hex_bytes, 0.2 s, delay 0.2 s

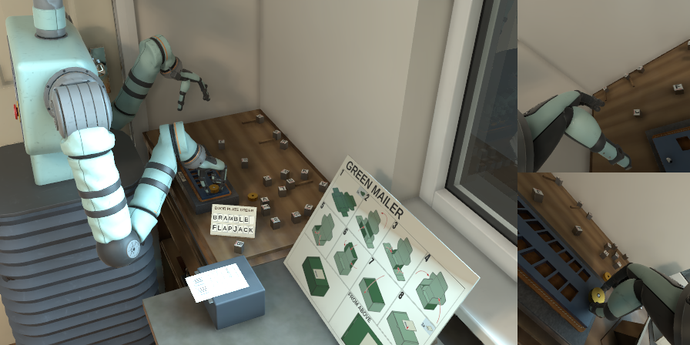R -118 866 1250, 0 100 0, 92 0 39, 11, tips 13 23 104, 13 55 105, 6 38 53. L -192 761 1537, 5 100 -7, -70 -2 -71, 81, tips 12 10 103, 20 -89 104, 5 -89 105. Base. Camera 933, 0 55 84, 100 0 0

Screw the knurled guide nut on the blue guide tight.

8047FE802800800800D3B8037F280380A80F8038008008007FA7FD801800800800000800800800800800800800800800800800800
